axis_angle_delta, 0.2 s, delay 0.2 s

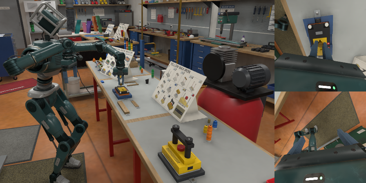R 358 -333 232, 0 0 -100, 0 -100 0, 110. L 574 31 88, -1 1 -100, 99 17 -1, 16. Base. Camera 984 -1499 622, -17 92 -36, 98 18 -1

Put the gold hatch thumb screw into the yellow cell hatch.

right position: 0.0 0.0 0.0
left position: 0.0 0.1 -0.3; rotation: -0.12 -0.26 0.96 0.1; gripper: 0.0
base: 0.0 0.0 0.0
